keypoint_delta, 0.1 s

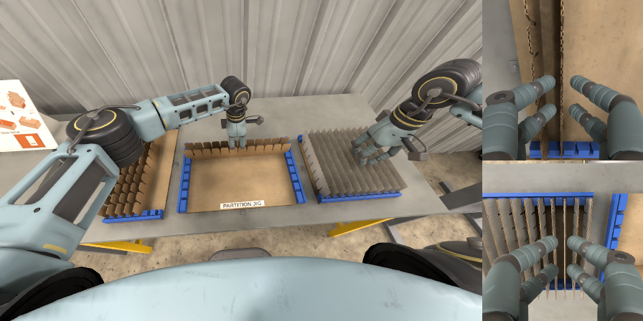R 354 391 266, -1 100 -1, -100 -1 -8, 9, tips 19 -12 131, 19 13 131, -19 13 131, -19 -13 131. L -17 499 398, 0 100 0, 8 0 -100, 15, tips 19 16 131, 19 -16 131, -19 -15 131, -19 15 130. Base. Head -4 57. Camera 593, 0 84 54, 100 0 0

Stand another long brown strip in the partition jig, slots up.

R500500500t500501500i500500500m500500500r500500500 L474480497505499497495499504t500500500i500500500m500500500r500500500 B500500500
